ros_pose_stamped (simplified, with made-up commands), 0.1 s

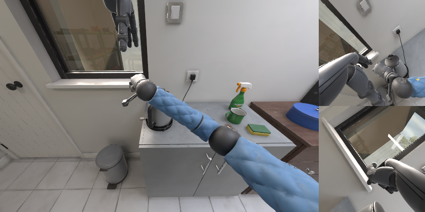R 682 100 247, 66 2 -75, 68 41 60, 0, tips 44 82 84, 24 50 122, 6 40 65, -13 37 59. L 511 83 472, 0 0 -100, -100 0 0, 96, tips 17 13 122, 29 -106 123, 6 -107 125, -18 -107 121. Camera 159 0 495, 83 -1 -56, -1 -100 0
right_pose: {position: {x: 0.6824, y: 0.1004, z: 0.2472}, orientation: {x: 0.506, y: 0.788, z: 0.197, w: 0.290}}
right_gripper: {position: 0.0000}
right_thumb: {thumb_x: 0.0443, thumb_y: 0.0823, thumb_z: 0.0845}
right_index: {index_x: 0.0238, index_y: 0.0502, index_z: 0.1222}
right_middle: {middle_x: 0.0056, middle_y: 0.0403, middle_z: 0.0646}
right_ring: {ring_x: -0.0130, ring_y: 0.0373, ring_z: 0.0594}
left_pose: {position: {x: 0.5113, y: 0.0833, z: 0.4716}, orientation: {x: 0.708, y: -0.707, z: -0.001, w: 0.001}}
left_gripper: {position: 0.0960}
left_thumb: {thumb_x: 0.0169, thumb_y: 0.0126, thumb_z: 0.1220}
left_index: {index_x: 0.0291, index_y: -0.1060, index_z: 0.1235}
left_middle: {middle_x: 0.0056, middle_y: -0.1069, middle_z: 0.1246}
left_ring: {ring_x: -0.0180, ring_y: -0.1070, ring_z: 0.1210}

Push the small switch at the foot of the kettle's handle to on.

right_pose: {position: {x: 0.6820, y: 0.1077, z: 0.2007}, orientation: {x: 0.514, y: 0.780, z: 0.151, w: 0.322}}
right_thumb: {thumb_x: 0.0448, thumb_y: 0.0819, thumb_z: 0.0843}
right_index: {index_x: 0.0243, index_y: 0.0501, index_z: 0.1223}
right_middle: {middle_x: 0.0056, middle_y: 0.0403, middle_z: 0.0645}
right_ring: {ring_x: -0.0127, ring_y: 0.0373, ring_z: 0.0593}
left_pose: {position: {x: 0.5118, y: 0.0834, z: 0.4715}, orientation: {x: 0.708, y: -0.707, z: -0.001, w: 0.000}}
